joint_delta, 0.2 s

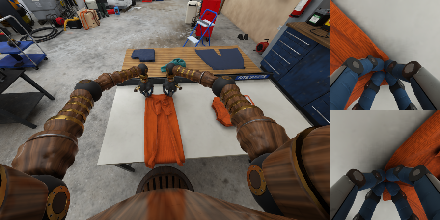R joints 19 72 -95 57 77 -76 -50, 833 -115 21, 0 0 -100, 0 100 0, 6, tips 0 -12 180, 15 0 177, 1 14 180, -14 2 181. L joints 16 75 -100 54 83 -73 -50, 839 99 22, 0 0 -100, 0 100 0, 4, tips 0 10 181, 15 0 180, 0 -14 181, -13 -2 181. Torso joints 392. Base. Head -5 55. Camera 110 -6 806, 57 -5 -82, -9 -100 0

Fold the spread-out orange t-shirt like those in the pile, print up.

R499499499498500500499494t500532478i463500472m499455465r545498464 L500499499500499502500496t500467476i456501466m500547464r546502463 B500500500 E499500
